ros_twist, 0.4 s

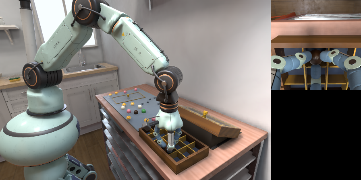R 326 -441 49, -1 1 -100, 52 86 0, 17, tips 0 -17 146, 14 8 146, -14 8 147. Base. Camera 28 -789 425, 44 84 -32, 87 -48 -8

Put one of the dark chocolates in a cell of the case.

twist: {linear: {x: 0.001, y: 0.000, z: -0.006}, angular: {x: 0.00, y: 0.00, z: 0.00}}
gripper: {position: 0.002}
thumb: {thumb_x: 0.000, thumb_y: -0.012, thumb_z: 0.004}
index: {index_x: 0.016, index_y: 0.008, index_z: 0.007}
middle: {middle_x: -0.016, middle_y: 0.011, middle_z: 0.007}
cmd_vel: {linear: {x: 0.000, y: 0.000}, angular: {z: 0.000}}
